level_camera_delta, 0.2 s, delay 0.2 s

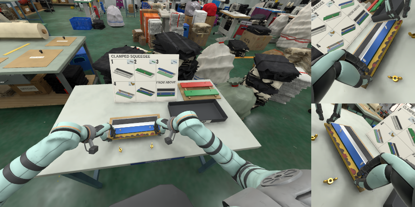R 33 503 273, -16 98 -10, -58 -2 81, 6, tips 13 30 105, 17 48 105, 3 48 105. L -183 502 241, 19 98 -5, -33 2 -94, 7, tips 13 -29 104, 18 -49 105, 4 -49 105. Base. Camera 565, 3 73 68, 100 -4 0

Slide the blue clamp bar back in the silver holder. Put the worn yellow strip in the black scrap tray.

R517501529489556509499t500500500i500501500m501501500 L475500524492445489499t500499500i500501500m500500500 B500500500
